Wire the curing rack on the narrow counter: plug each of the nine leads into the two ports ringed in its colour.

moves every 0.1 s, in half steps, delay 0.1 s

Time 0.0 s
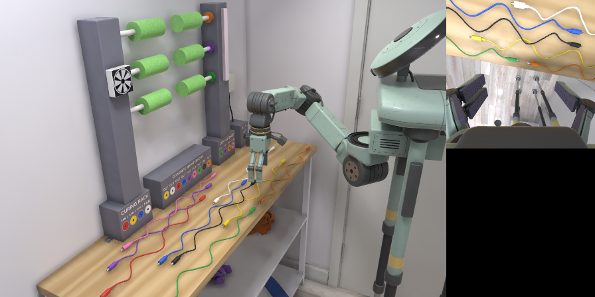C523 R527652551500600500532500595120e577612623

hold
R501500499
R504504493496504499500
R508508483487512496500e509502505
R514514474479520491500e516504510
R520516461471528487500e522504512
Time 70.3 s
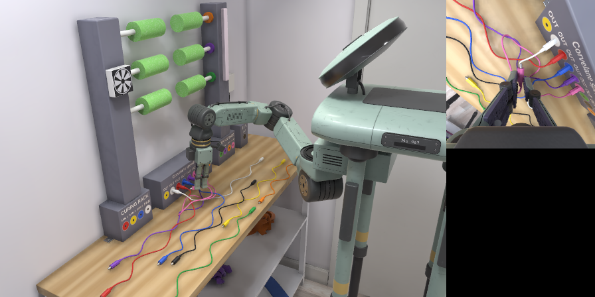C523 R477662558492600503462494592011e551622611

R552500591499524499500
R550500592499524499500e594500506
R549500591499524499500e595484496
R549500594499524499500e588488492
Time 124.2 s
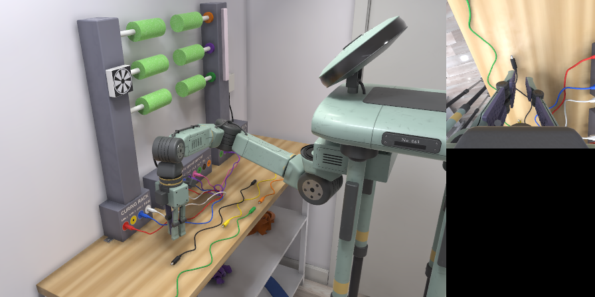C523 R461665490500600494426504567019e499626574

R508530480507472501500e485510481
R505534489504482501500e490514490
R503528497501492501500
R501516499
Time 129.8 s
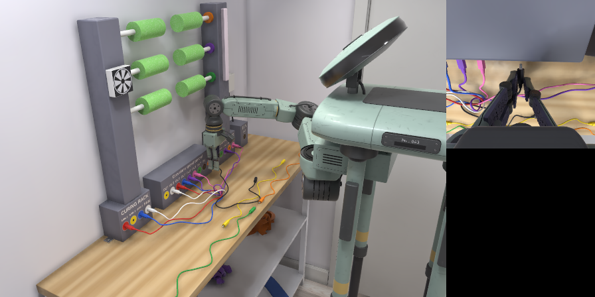C523 R487670607499600501548500588011e576625614

hold
hold
hold
R497500500
R493502502
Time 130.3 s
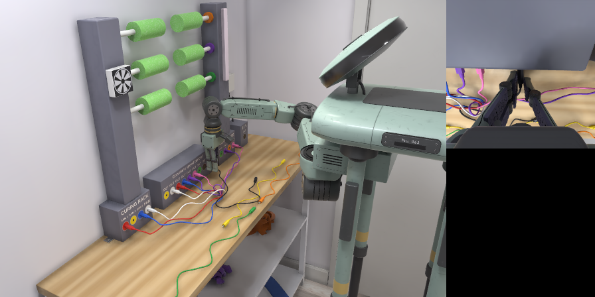C523 R486671607499600502548499588011e576626614

R490504504
R490502504
R492500503
R493500504
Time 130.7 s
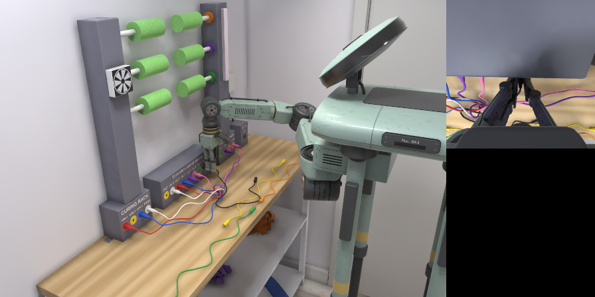C523 R484672608499600501548499588011e574626615

R492500506500500503500
R490500507
R489500506
R487500507503500503500
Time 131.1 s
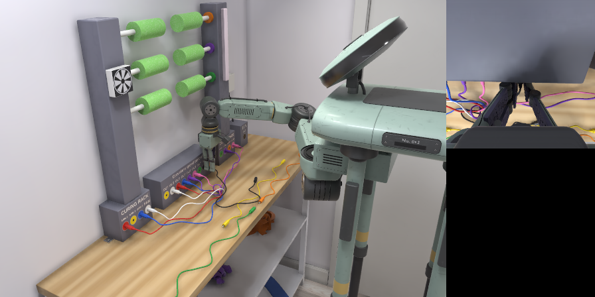C523 R483672608498600501548500588011e573627615

R487502507
R486502509
R486500509502500504500
hold
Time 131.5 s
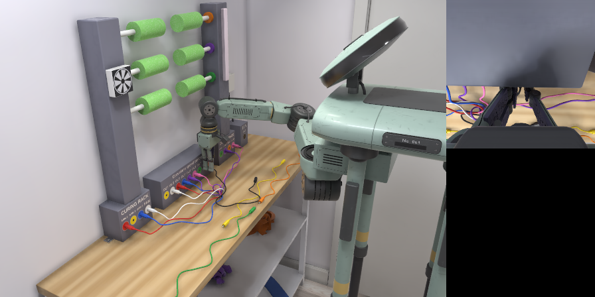C523 R482672609498600501548500588011e572627615

hold
R492500506503502503500
R496500502501502501500
R500500500
R503500497500500500500
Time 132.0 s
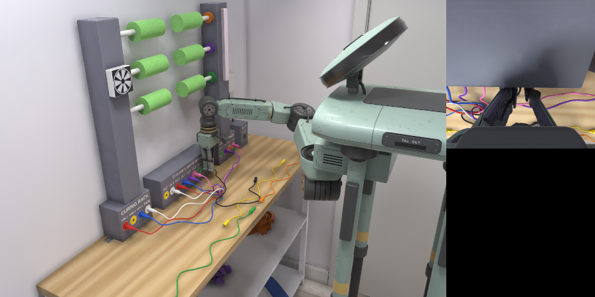C523 R482672609499600501548499588011e572627615

hold
hold
R500500500500500500500
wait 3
R500500500500500500510
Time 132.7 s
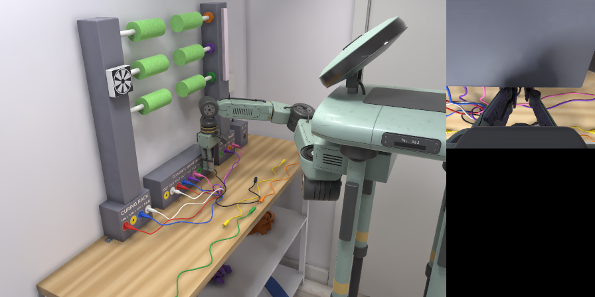C523 R482672609498600502548499588011e572627615

R501500499500500500508
hold
R500500500
R503498500
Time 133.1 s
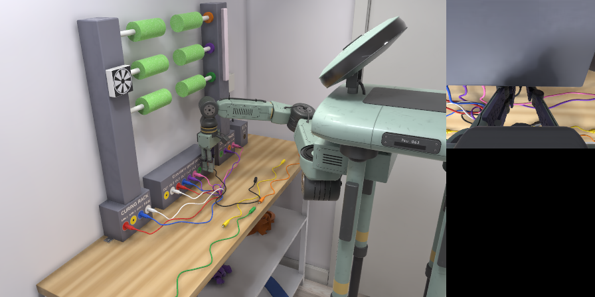C523 R482672609498600502548499588019e572627615

R513486493499500499500
R527472487499502499500
R538460481500512500500
R546460478500522500500
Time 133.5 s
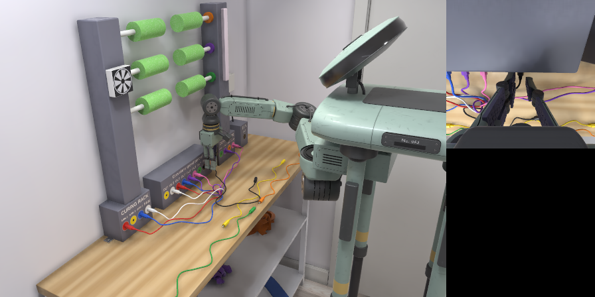C523 R486668607499600501549500587019e574626614

R548472482500530500500e545474488
R546486486500534500500
R545498490499538499500
R544500492499538499500
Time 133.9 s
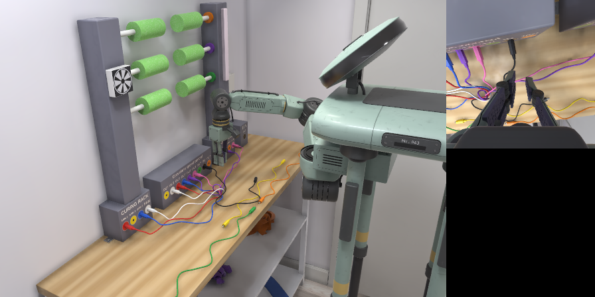C523 R495663604498600502567499575019e583621612

R544502492499538499500
R544502492500538500500e546488486
R544504492500538500500e549486483
R544502492500538500500e548486482
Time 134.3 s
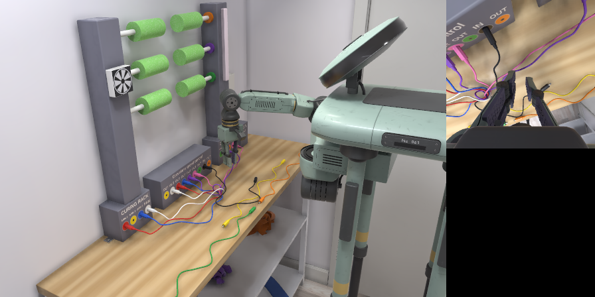C523 R504663602499600502584500554019e592619610

R544502492500538500500e545490482
R545502493500538500500e546490481
R544502492499538499500e545490479
R544502492499536499500e545488476
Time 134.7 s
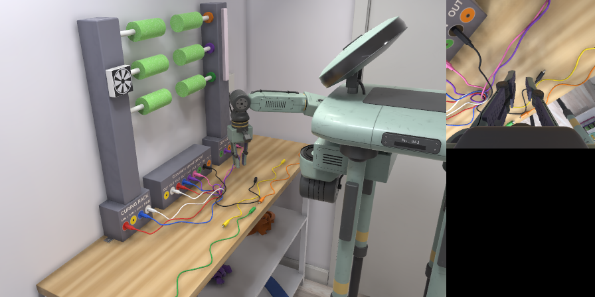C523 R513664600499600503596500530019e602617606

R544502492500538500500
R544504492500538500500
R539510493500538500500
R534520496499534499500
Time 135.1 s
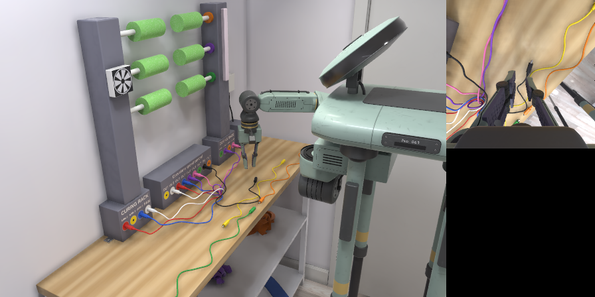C523 R522665599500600503600500503019e611615601

R525530497499528499500
R516534498500520500500e517520500
R507528498500512500500e507530510
R501518501e500532514
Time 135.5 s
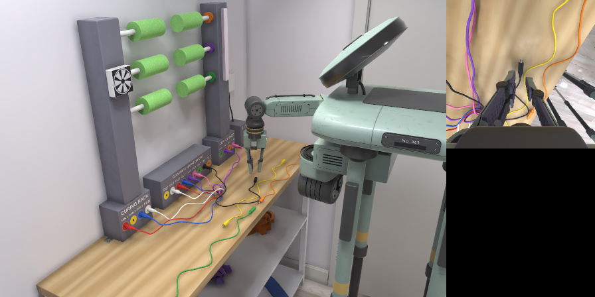C523 R527671598501600502599500485019e616616598

R500508500
hold
hold
hold
R499516501500504500500
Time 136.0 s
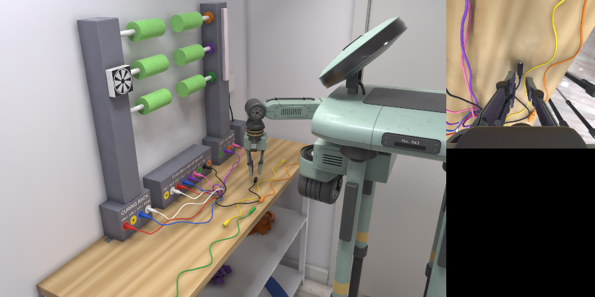C523 R527672598501600502599500484019e616620600

R497530500500506500500
R497538500
R499538501
R501530501
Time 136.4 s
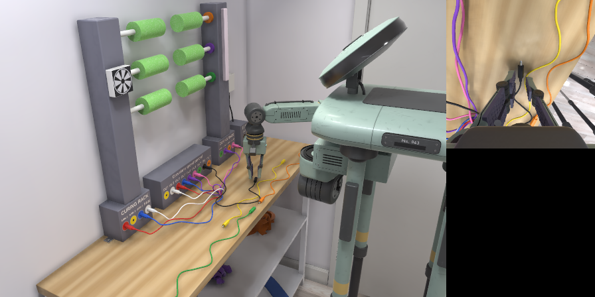C523 R526677598501600502598499481019e616622601

R500522500
hold
R500504500
R501504501500502500481
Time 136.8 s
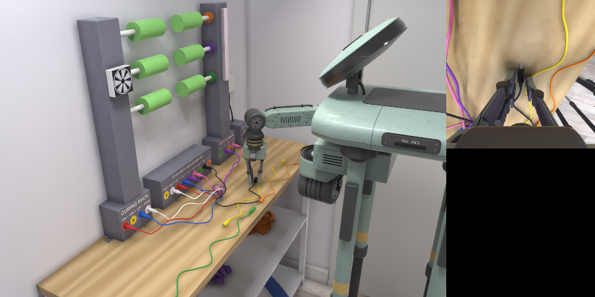C523 R526682598501600502598499481019e616624602

hold
hold
hold
hold
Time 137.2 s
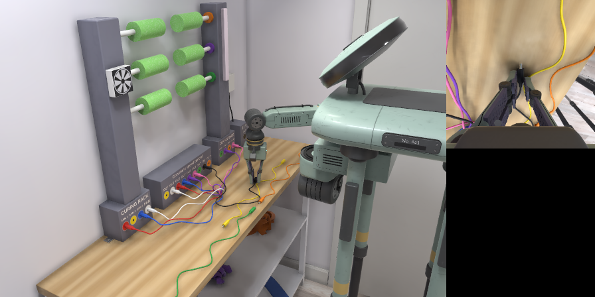C523 R527682598501600502598499480012e616624602

hold
hold
hold
hold
R497480500
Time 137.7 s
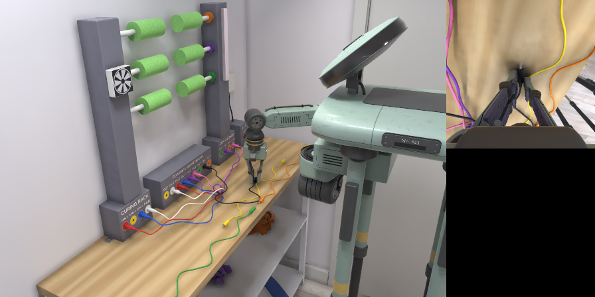C523 R527682598501600502598499480012e616624602

R499454501501496501500
R502426513500488500500e500474492
R505414527500478500500e498478493
R505428552500470500500e499492499
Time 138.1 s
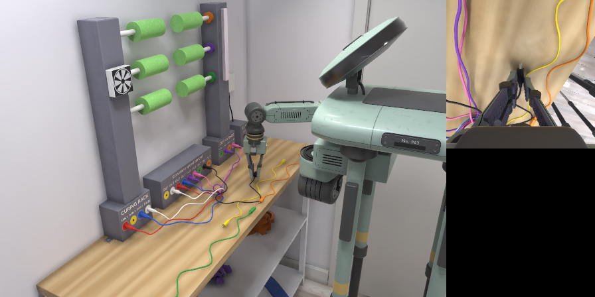C523 R527673599501600502599500484012e616622601

R509452575500464500500e497510506
R512478592499462499500e495522511
R512492600500460500500e494508506
R512502600501460499500e496496502
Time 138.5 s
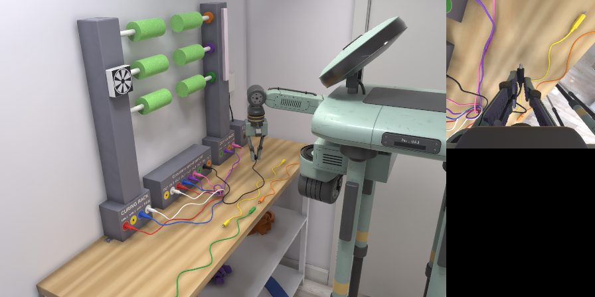C523 R528662613500600501600500507012e616623601

R514500602503460500500e490498504
R512500600503462500500e485514513
R514502602503462500500e481520517
R512502600503460500500e478500512
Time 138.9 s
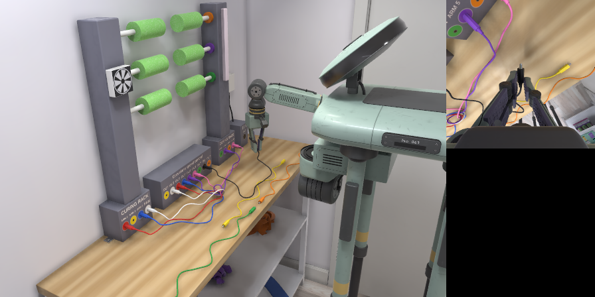C523 R531662633499600501594500534012e614624603

R512502600503460500500e475488509
R512498603503460500500e469492512
R512500600503462500500e464504518
R512502600503462500500e452508524
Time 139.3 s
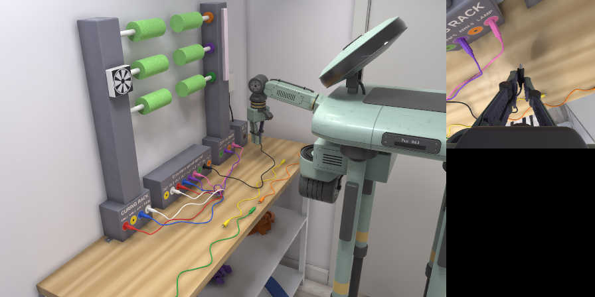C523 R534662654499600501581500559012e608623606

R511502602503462500500e447510524
R504510598503460500500e440514525
R495520586503462500500e436514524
R483534570503470500500e438518521
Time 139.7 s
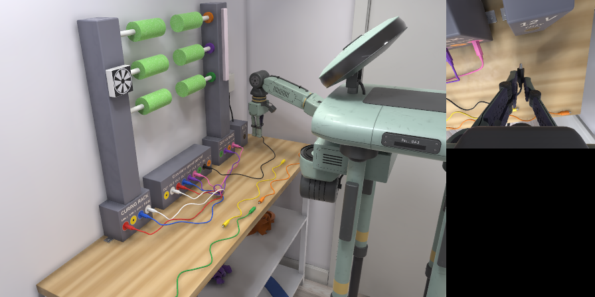C523 R536663674498600501562501578012e597626611

R476538552503478500500e444516518
R477532530
R483522515
R492512506501500499500
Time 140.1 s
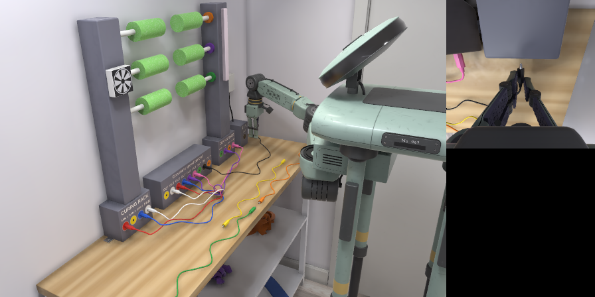C523 R532669685498600501548501588012e586629614

hold
hold
hold
hold
R496500502
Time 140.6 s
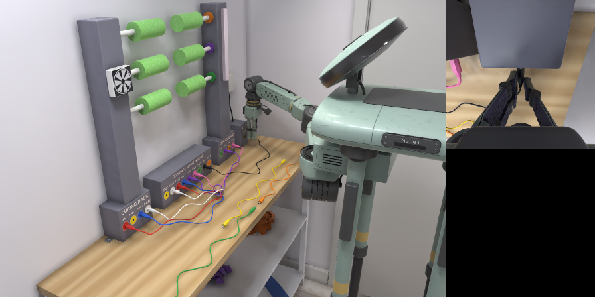C523 R531671686498600501548500588012e585630614

R490498504500498500500
R489500506
R490500504
R493500504
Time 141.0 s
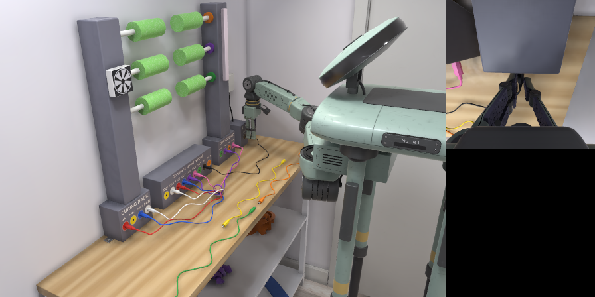C523 R529671686498600501548500588012e583630615

R492500506501500501500
R490500504
R489500506
R486500506503500503500
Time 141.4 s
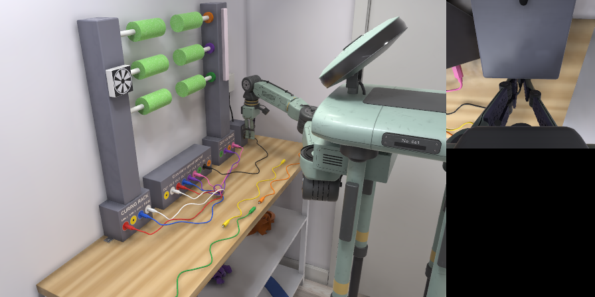C523 R529671687499600501548500588012e581630615

R486500509
R483500509503500506500
R482500510
R482500510
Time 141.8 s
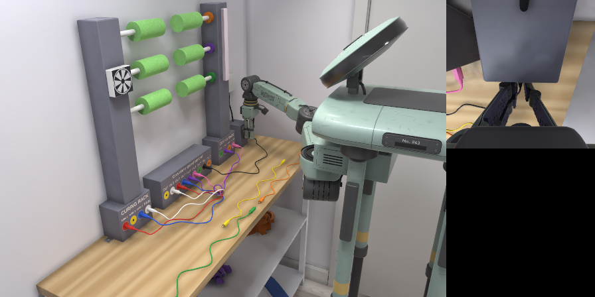C523 R528671687498600501547500588012e580630615

hold
R489500506
R493498504503500503500
R496498502501500501500
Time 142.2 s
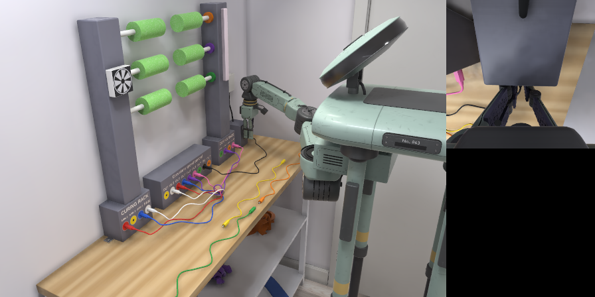C523 R527671688498600501548500588012e579630615

R501498499501500499500
hold
R501498499
hold
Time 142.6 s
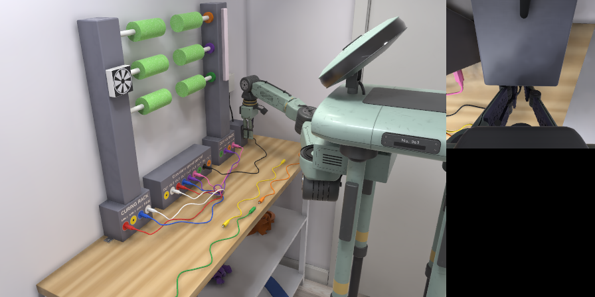C523 R527671688499600501548499588012e579630615

hold
R501498499500500500510
R501498499500500500508
R501498499
hold
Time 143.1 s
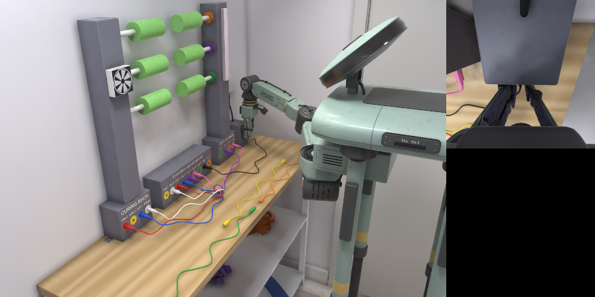C523 R527671688499600502548499588018e579630615

R504498498
R513486493
R522470482500498500500
R529460467500490500500
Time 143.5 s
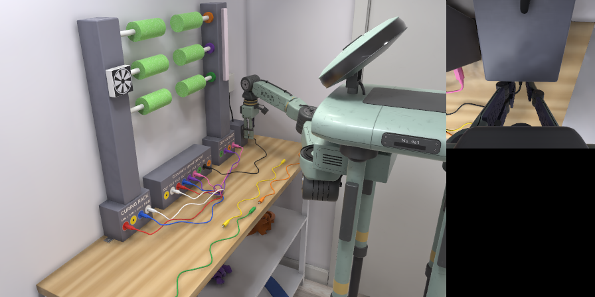C523 R528670687499600502548499588020e581630615

R526458447500482500500e562476484
R509472423500474500500e566480483
R492486404497470500500e565490481
R478500393497468500500e558504483
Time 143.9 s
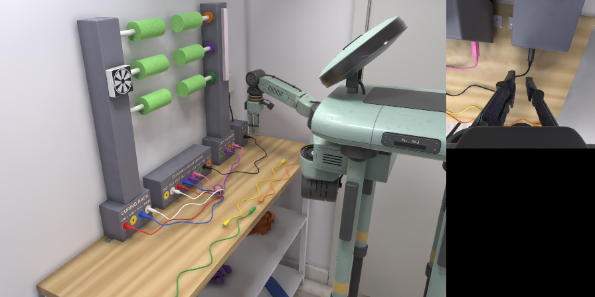C523 R532662677498600502538498593020e593626612

R473502389497468500500e546504486
R472504385497468500500e536504488
R473502386497470500500e534486482
R472504385497470500500e528472480
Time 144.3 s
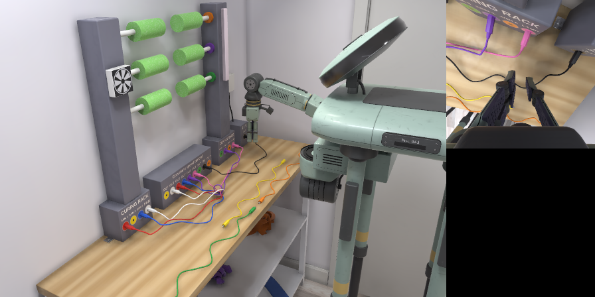C523 R528662655498600502516499599020e603626609

R472502385497468500500e521478484
R472502385497468500500e511490491
R470504386497468500500e503498497
R470504386497470500500e497498500
